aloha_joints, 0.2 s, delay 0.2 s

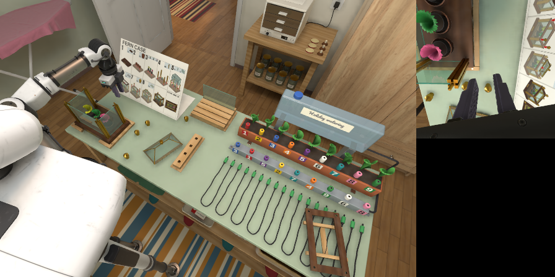R joints -73 106 84 95 -107 -95 66, 715 213 188, 0 0 -100, 100 1 0, 24. Torso joints 607. Base. Camera 118 -395 916, 54 15 -83, 29 -96 1
[-1.283, 1.854, 1.461, 1.651, -1.863, -1.652, 1.160, 0.22, 0.607, 0.000, 0.000, 0.000]

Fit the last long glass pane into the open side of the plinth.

[-1.281, 1.852, 1.462, 1.649, -1.862, -1.652, 1.163, 0.22, 0.607, 0.005, -0.001, -0.051]
